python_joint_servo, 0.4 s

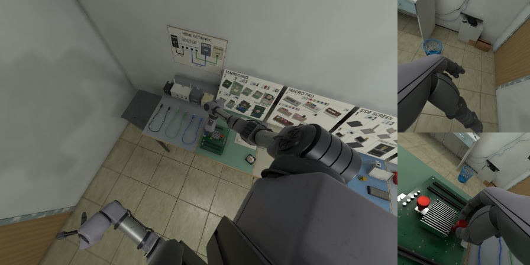R joints 9 24 60 58 -90 -122, 332 -394 71, 0 -1 -100, -24 97 -1, 13, tips 15 34 124, 22 62 125, 5 61 125, -11 40 61, -27 38 56. L joints 5 2 94 -35 -81 149, 500 404 282, 75 17 -65, 52 -75 41, 96, tips 15 12 123, 26 -105 124, 5 -106 125, -16 -106 122, -40 -102 103. Torso joints 704. Base. Camera 193 -45 991, 21 -29 -93, -81 -59 0
right.servo_j([0.158, 0.427, 1.044, 1.007, -1.569, -2.122])
right.gripper.move(0.013)
right.move_thumb(0.015, 0.034, 0.124)
right.move_index(0.022, 0.062, 0.125)
right.move_middle(0.005, 0.061, 0.125)
right.move_ring(-0.011, 0.040, 0.061)
right.move_little(-0.027, 0.038, 0.056)
left.servo_j([0.085, 0.029, 1.642, -0.606, -1.412, 2.598])
left.gripper.move(0.096)
left.move_thumb(0.015, 0.012, 0.123)
left.move_index(0.026, -0.105, 0.124)
left.move_middle(0.005, -0.106, 0.125)
left.move_ring(-0.016, -0.106, 0.122)
left.move_little(-0.040, -0.102, 0.103)
torso.move(0.704)
base.move(0.000, 0.000, 0.000)

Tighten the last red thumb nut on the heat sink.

right.servo_j([-0.176, 0.521, 1.391, 1.208, -0.974, -1.317])
right.gripper.move(0.000)
right.move_thumb(0.020, 0.066, 0.109)
right.move_index(0.021, 0.045, 0.118)
right.move_middle(0.005, 0.045, 0.117)
right.move_ring(-0.011, 0.041, 0.057)
right.move_little(-0.027, 0.039, 0.053)
left.servo_j([0.087, 0.029, 1.641, -0.607, -1.411, 2.599])
